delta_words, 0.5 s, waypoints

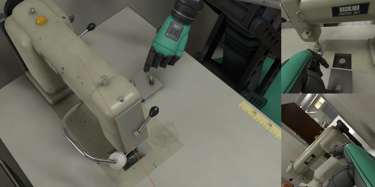R -139 668 858, 24 6 -97, -97 -3 -24, 96, tips 15 -12 123, 21 106 124, 4 106 125, -13 107 122, -28 104 102. L -62 776 643, -39 91 15, 35 0 94, 37, tips 15 -11 125, 15 -82 125, 6 -44 74, -10 -41 66, -21 -39 59. Camera 1645, -10 82 56, 99 12 0

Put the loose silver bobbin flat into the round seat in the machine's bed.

done
